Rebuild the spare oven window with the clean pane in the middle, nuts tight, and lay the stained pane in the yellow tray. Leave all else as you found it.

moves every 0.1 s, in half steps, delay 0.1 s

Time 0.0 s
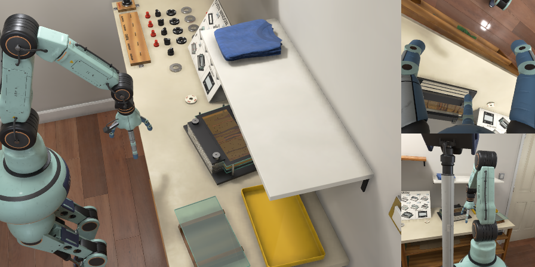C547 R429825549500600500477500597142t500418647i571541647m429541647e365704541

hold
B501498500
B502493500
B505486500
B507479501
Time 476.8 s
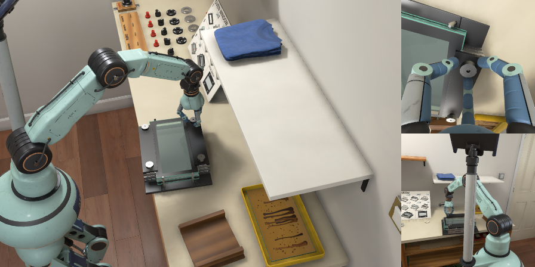C547 R484848595500600500600500501036t500474647i523513647m478513646e421743552

R500500500500392500500
R500500500500392500500
R500500500500390500500
R502500500500390500500
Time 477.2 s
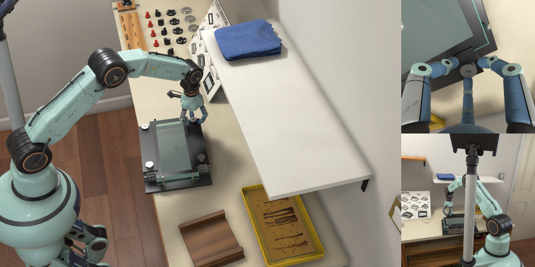C547 R484848595500600500567500574037t500473646i523513647m478513646e421743552

R500500500500390500500
R500500500500390500500
R500500500500390498500
R500500500500390498500
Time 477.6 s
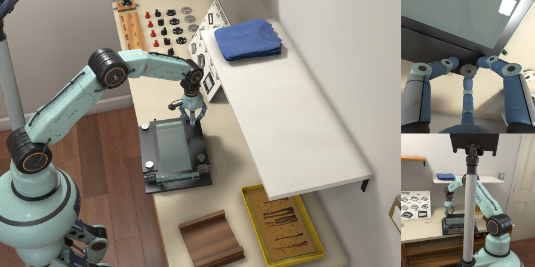C547 R484848595500600500491500600037t500473646i523513647m478513646e421744552

R500500500500390500500
R500500500500390500500
R500500500500390500500
R500500500500392498500
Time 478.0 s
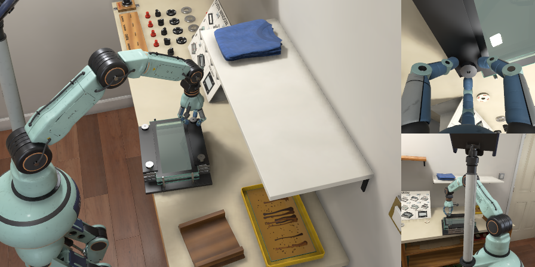C547 R484848595500600500426499568037t500473646i523513647m478513646e421744552

R500500500500392498500
R500500500500390500500
R500500500500398500500
R500500500500438500500
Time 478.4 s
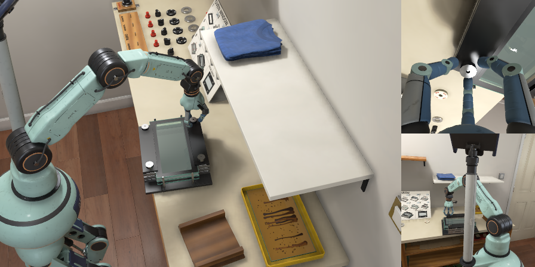C547 R484848595500600500402500482037t500473646i523513647m478513646e421744552

R498500500500480500500
hold
R500500500
Rt500504500i495498500m503498500
hold
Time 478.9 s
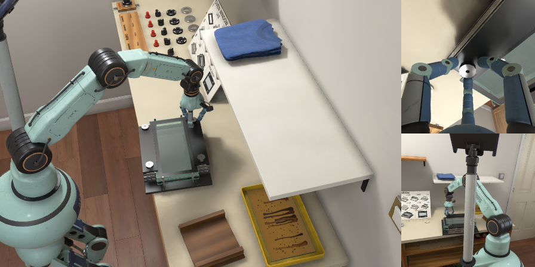C547 R484848595500600500406500465037t500473646i523513647m478513646e421744552

Rt500504500i495497500m504498500
R500500500500502500500t500504500i495497500m504498500
R500500500500510500500t500504500i496497500
R500500500500548500500t500505500i499499499m499500500
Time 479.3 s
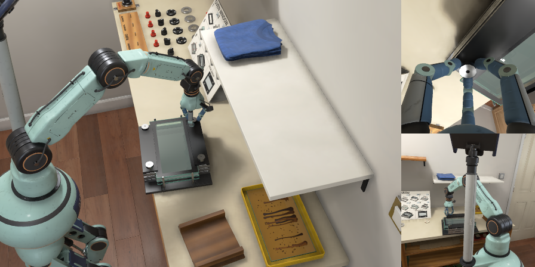C547 R484848595500600500406500465027t500478646i518511647m481511646e421744552

R500500500500588500500t500507497i490494495m509495496
R500502500500606500500t500514493i480489488m519488489
R500500500500608500500t500520489i473485482m526484483
R500500500500608500500
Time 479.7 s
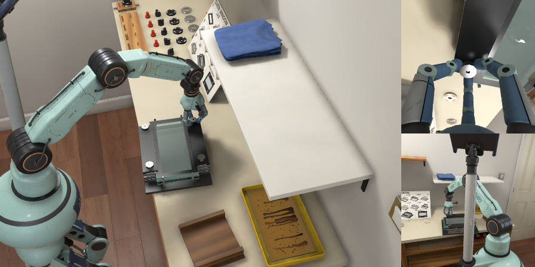C547 R484848595500600500402500520023t500481646i517509646m483510646e421743552

R500500500500610500500
R500500500500610500500i474486483
R502500500500610502500
R502500500500610502500
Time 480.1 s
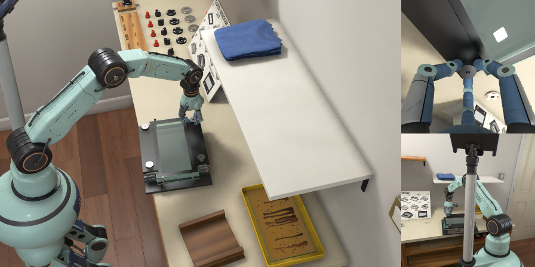C547 R484849595500600500448500585022t500481646i516509646m483510646e421743552

R502500500500610500500
R502500500500608500500
R502498500500608500500
R502498500500610500500
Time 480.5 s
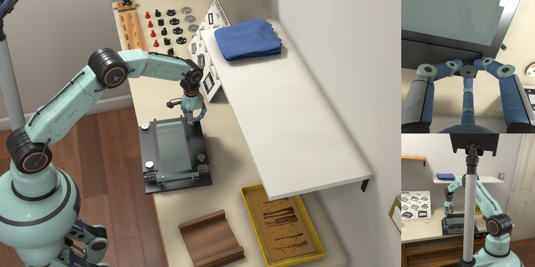C547 R484849595500600500527500596022t500481646i516509646m483510646e421744552

R502500500500610500500
R501500498502608500500
R501498498502608500500
R501498498500608500500
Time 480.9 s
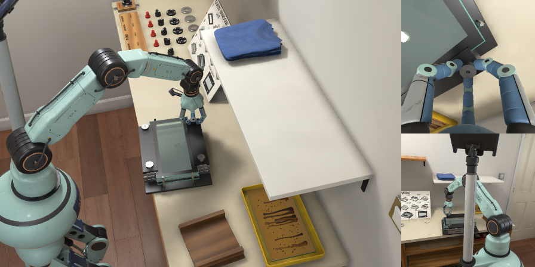C547 R484849595500600500584500554022t500481646i516509646m483510646e421744552

R501498498500608500500
R500498498500610500500
R500498498500610500500
R500498498500610500500i473487483m524485484
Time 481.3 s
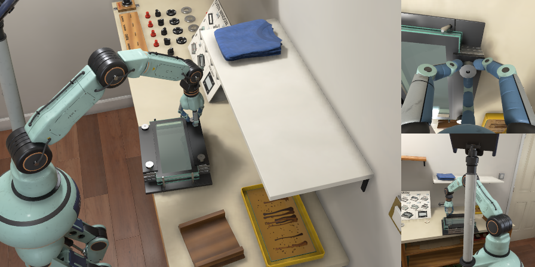C547 R484849595500600500594500465022t500481646i516509646m484510646e421743552

R500498498500610500500
R500498498500610500500
R500498498500608500500
R500498498502608500500
